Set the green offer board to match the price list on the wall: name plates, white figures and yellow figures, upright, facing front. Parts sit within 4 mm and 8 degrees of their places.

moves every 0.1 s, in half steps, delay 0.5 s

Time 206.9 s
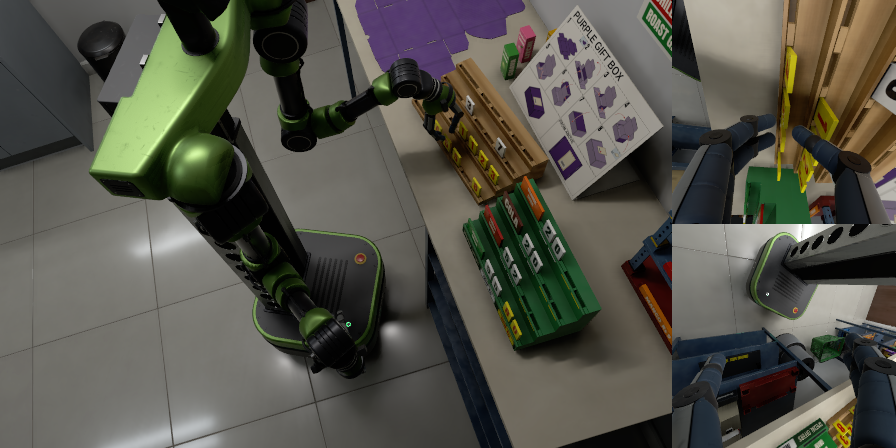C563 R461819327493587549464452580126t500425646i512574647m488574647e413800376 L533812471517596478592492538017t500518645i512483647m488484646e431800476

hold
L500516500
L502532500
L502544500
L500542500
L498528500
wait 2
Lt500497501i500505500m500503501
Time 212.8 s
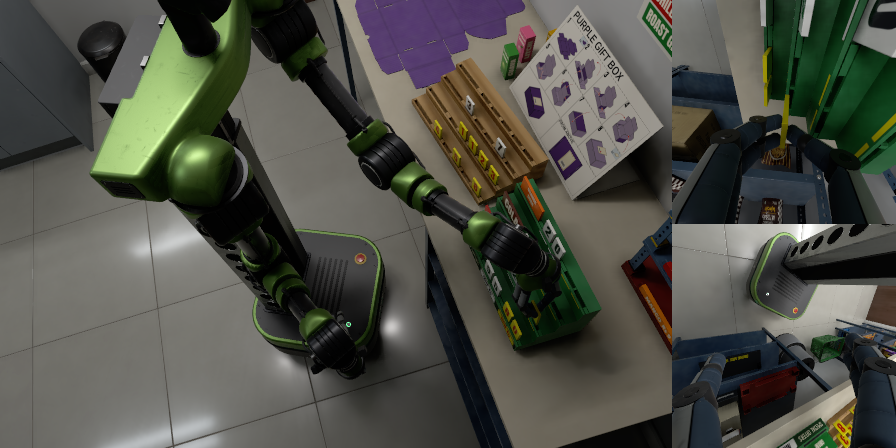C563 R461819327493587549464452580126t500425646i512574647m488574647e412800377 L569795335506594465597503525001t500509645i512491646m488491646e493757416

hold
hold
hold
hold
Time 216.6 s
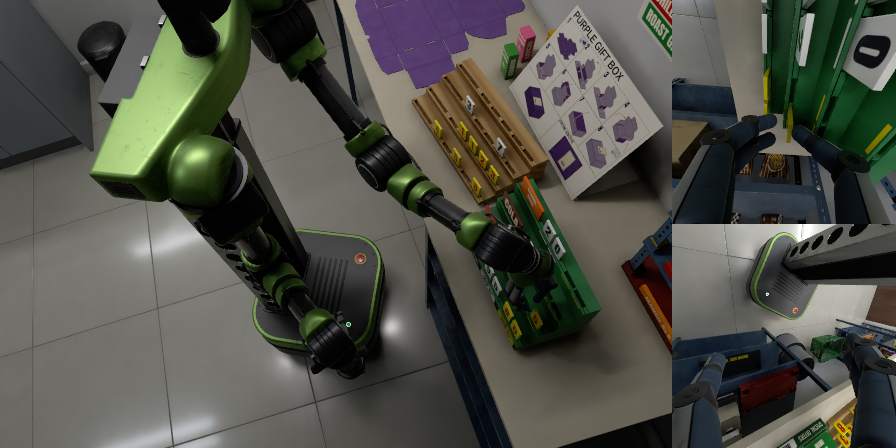C563 R461819327493587549464452580126t500425646i512574647m488574647e412800377 L565795343508596474597499525017t500517645i512484647m488484647e489763418

L448510632502496500500
L453512633502496500500
L457514634502496500500
L459514636501494498500
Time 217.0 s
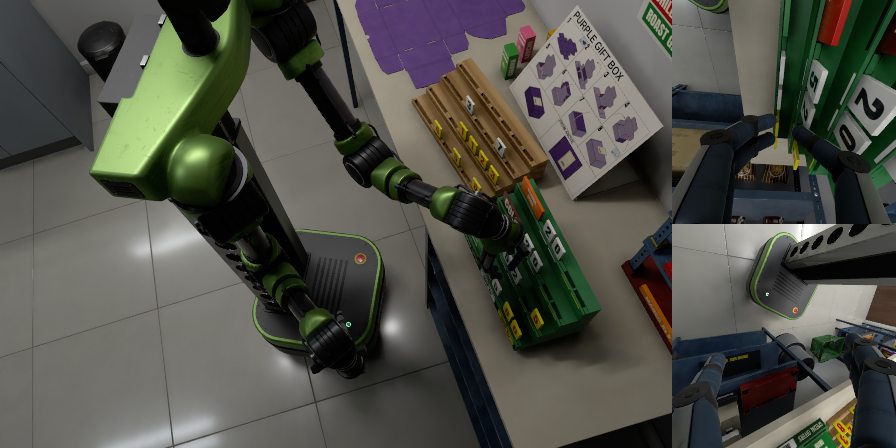C563 R461819327493587549464452580126t500425646i512574647m488574647e412800376 L553795363510596474596497527017t500518645i512483647m488484647e480780432

L464514637
L466516636501494498500
L470516637
L472516637502494500500
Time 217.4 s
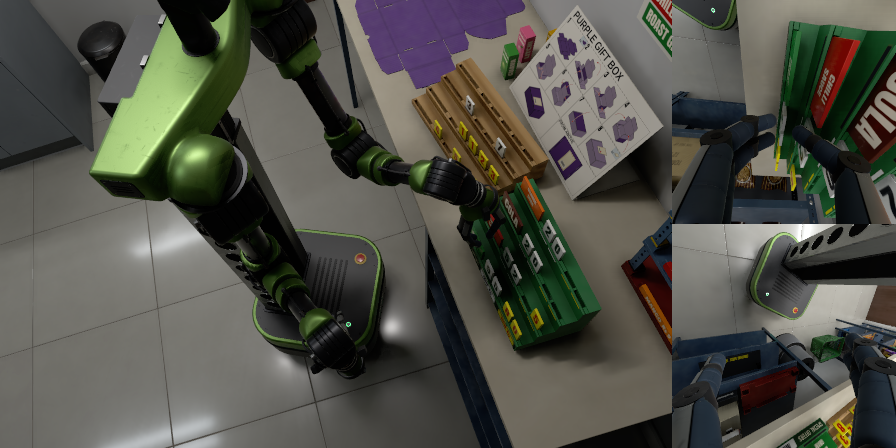C563 R461819327493587549464452580126t500425646i512574647m488574647e412800376 L545797385511596474596496529017t500518645i512483647m488484647e470790446

L474516638502496500500
L476518638501496498500
L476518638501496498500
L476518638501496498500
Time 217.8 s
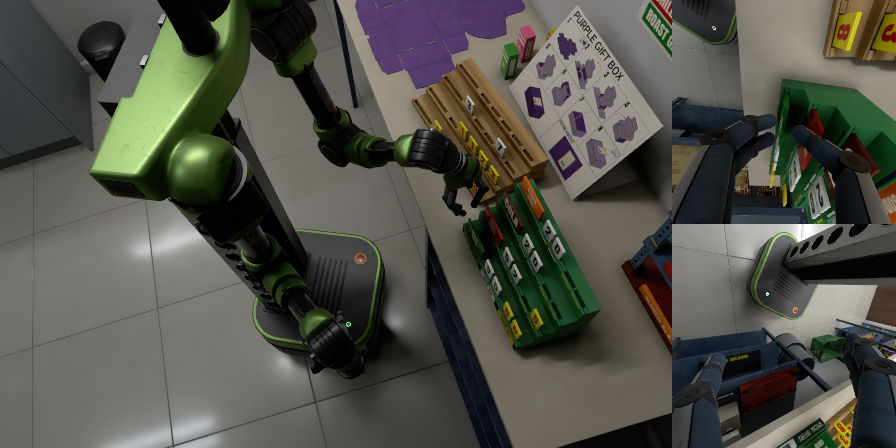C563 R461819327493587549464452580126t500425646i512574647m488574647e413800376 L539799408513596475595495532017t500518645i512483647m488484647e460797460

L478518635501496498500
L478518635501496498500
L478518635501496498500
L478520635
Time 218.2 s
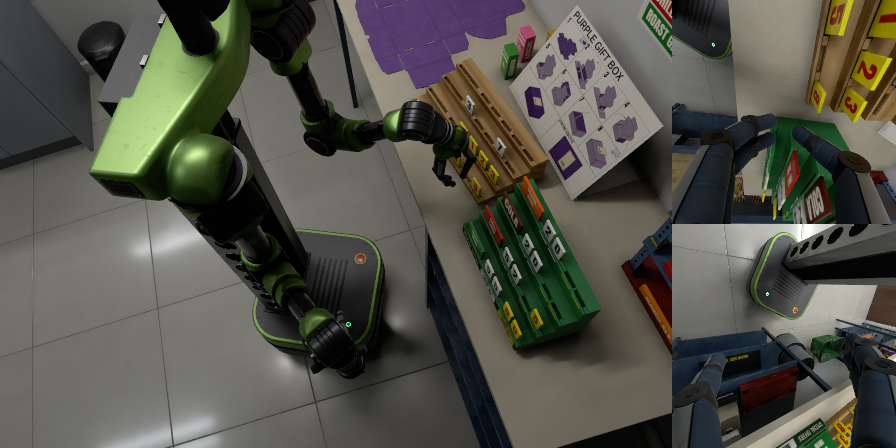C563 R461819327493587549464452580126t500425646i512574647m488574647e413800376 L535802431515596476594494534017t500518645i512483647m488484647e449800472

L480520627
L483522613502498500500
L485522590
L489522564502498500500
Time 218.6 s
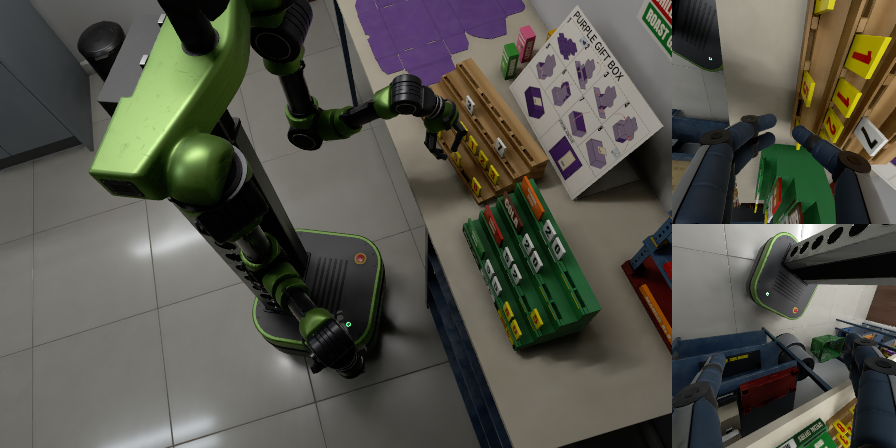C563 R461819327493587549464452580126t500425646i512574647m488574647e413800376 L532805454516596476593493536017t500518645i512483647m488484647e436800477

L493516537
hold
L497502505
hold
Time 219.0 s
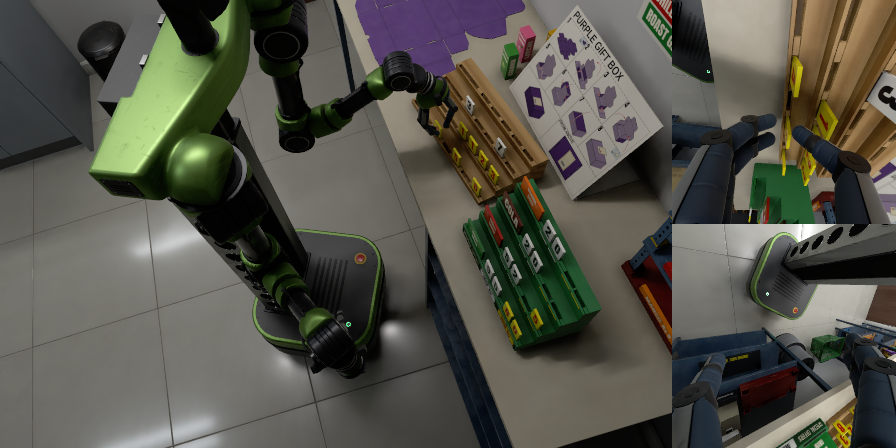C563 R461819327493587549464452580126t500425646i512574647m488574647e413800376 L530808473517596476593493537017t500518645i512483647m488484647e429800475

hold
hold
hold
L500500498
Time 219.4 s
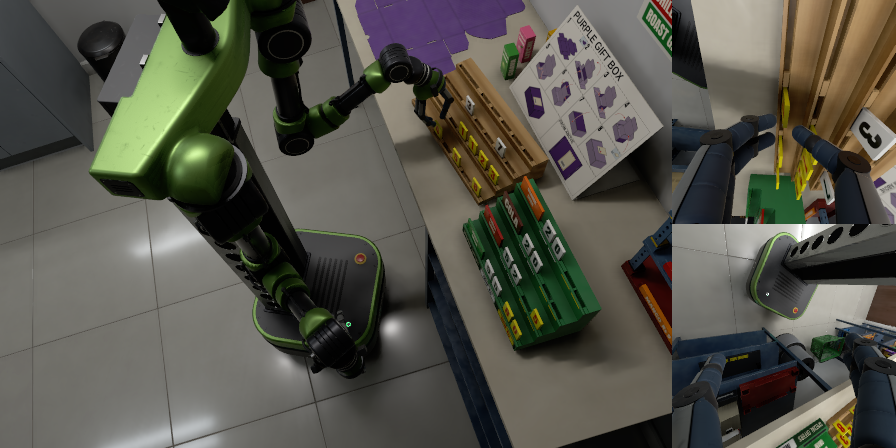C563 R461819327493587549464452580126t500425646i512574647m488574647e413800376 L528812484517596477592492538017t500518645i512483647m488484647e427799473

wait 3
L500516500
L500534500
L500544500
L500540500
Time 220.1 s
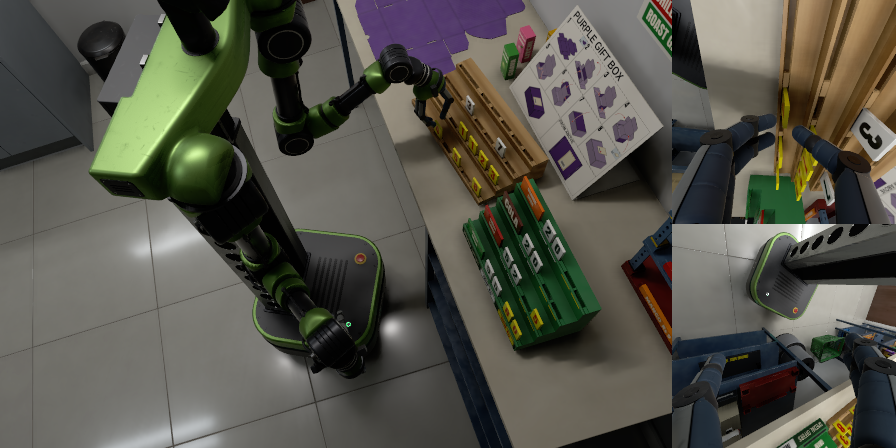C563 R461819327493587549464452580126t500425646i512574647m488574647e413800376 L528812483517596477592492538017t500518645i512483647m488484647e427799473

L500526500
L498514500
hold
Lt500496500i500505500m500505500
Lt500495500
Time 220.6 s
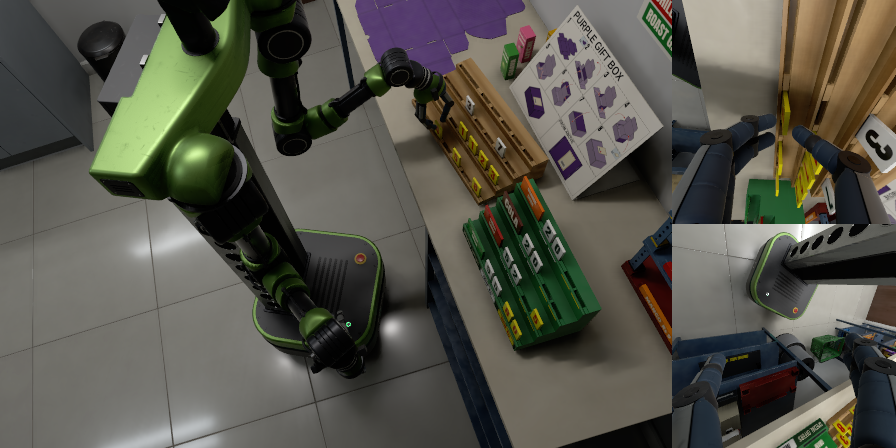C563 R461819327493587549464452580126t500425646i512574647m488574647e413800376 L528815483517596477592492538017t500518645i512483647m488484647e425799473

L498500500t500495500i500505500m500505500
Lt500495500i500506500m500506500
Lt500495500i500506500m500506500
Lt500495500i500506500m500506500
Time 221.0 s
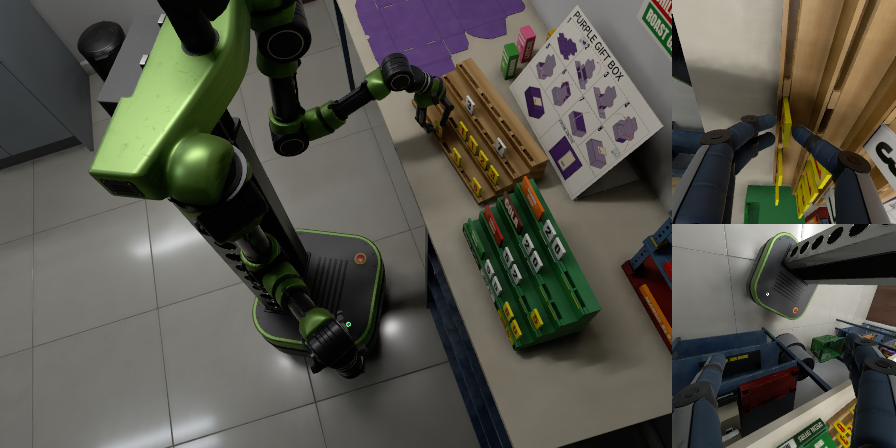C563 R461819327493587549464452580126t500425646i512574647m488574647e413800376 L529820483517596477592492538017t500518645i512483647m488484647e424799473

Lt500498499i500502499m500502499
Lt500492496i500506497m500506497
Lt500487493i500509495m500509495
Lt500486493i500511495m500511495
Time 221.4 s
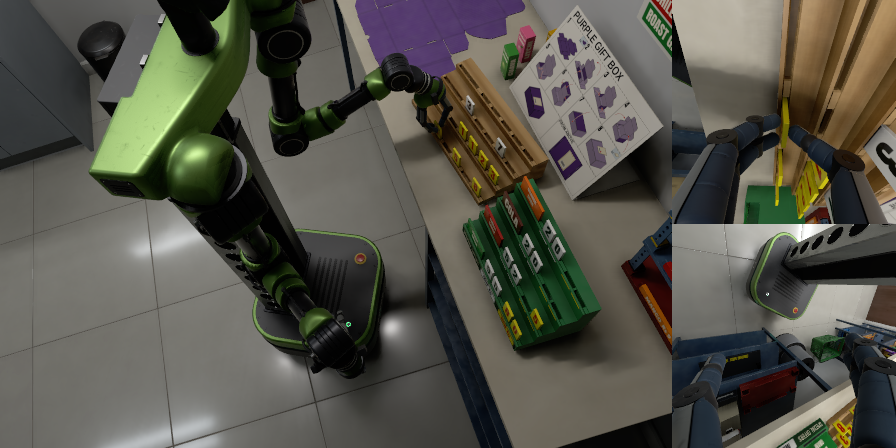C563 R461819327493587549464452580126t500425646i512574647m488574647e413800376 L529820483517596477592492538008t500513645i512488647m488488647e424799472

Li500511495m500511495
hold
hold
hold
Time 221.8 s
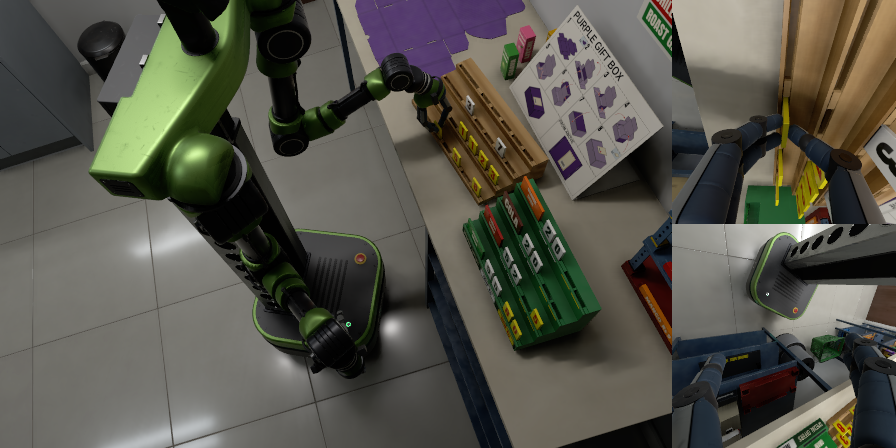C563 R461819327493587549464452580126t500425646i512574647m488574647e413800376 L529820483517596477592492538003t500511646i512491647m488491647e424799472

L500494500
L498476500
L498454499
L499442486
L500440467
L504446433
